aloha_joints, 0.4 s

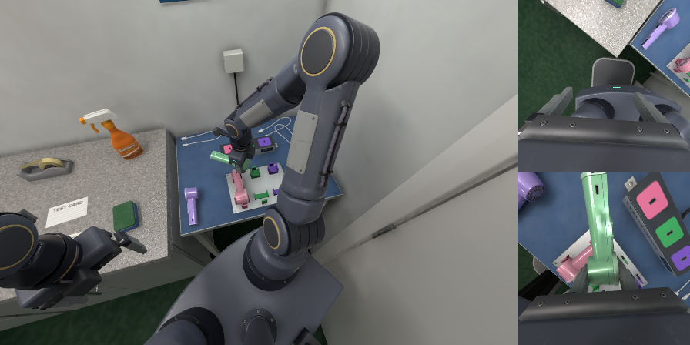R joints 23 17 9 122 -35 38 -13, 365 -305 118, 5 1 -100, 43 -90 1, 45. L joints -35 -6 4 121 -16 78 45, 252 124 308, 0 0 -100, 2 -100 0, 110. Torso joints 538. Base. Head -45 58. Camera 21 -50 737, 38 -38 -85, -71 -71 0
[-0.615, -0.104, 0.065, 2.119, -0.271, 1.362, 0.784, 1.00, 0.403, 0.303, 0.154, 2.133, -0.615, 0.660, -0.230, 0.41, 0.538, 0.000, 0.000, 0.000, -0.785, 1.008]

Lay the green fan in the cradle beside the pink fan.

[-0.615, -0.105, 0.065, 2.120, -0.271, 1.361, 0.785, 1.00, 0.342, 0.170, 0.025, 2.324, -0.597, 0.597, 0.322, 0.32, 0.538, 0.000, 0.000, 0.000, -0.783, 1.006]
